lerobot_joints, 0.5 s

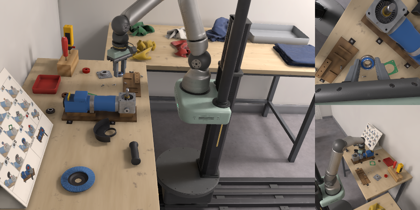R joints 27 16 58 110 -16 62 -97, 439 167 151, 0 0 -100, 71 71 0, 33. Torso joints 452. Camera 418 1464 847, -11 -83 -55, -99 7 8
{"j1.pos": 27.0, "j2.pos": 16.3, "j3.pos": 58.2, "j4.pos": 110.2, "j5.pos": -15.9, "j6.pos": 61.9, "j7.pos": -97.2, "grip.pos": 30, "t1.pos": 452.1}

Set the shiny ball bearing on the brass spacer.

{"j1.pos": 11.7, "j2.pos": 19.4, "j3.pos": 58.3, "j4.pos": 104.7, "j5.pos": -18.1, "j6.pos": 65.8, "j7.pos": -82.2, "grip.pos": 0, "t1.pos": 452.1}
